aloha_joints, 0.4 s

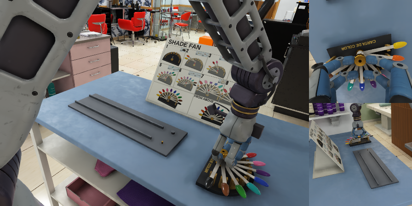R joints 34 28 107 0 45 -22, 738 -294 51, 0 0 -100, 98 -20 0, 21, tips 18 -19 131, 18 18 131, -18 13 129, -18 -13 129. Torso joints 361. Base. Camera 267 -325 437, 76 45 -48, 54 -84 6
[0.591, 0.483, 1.867, 0.001, 0.788, -0.391, 0.17, 0.018, -0.019, 0.131, 0.018, 0.018, 0.131, -0.018, 0.013, 0.129, -0.018, -0.013, 0.129, 0.361, 0.000, 0.000, 0.000]

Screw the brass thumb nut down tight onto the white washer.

[0.588, 0.455, 1.921, -0.003, 0.763, 0.596, 0.05, 0.018, -0.013, 0.127, 0.018, 0.009, 0.127, -0.018, 0.009, 0.127, -0.018, -0.008, 0.126, 0.361, 0.000, 0.000, 0.000]
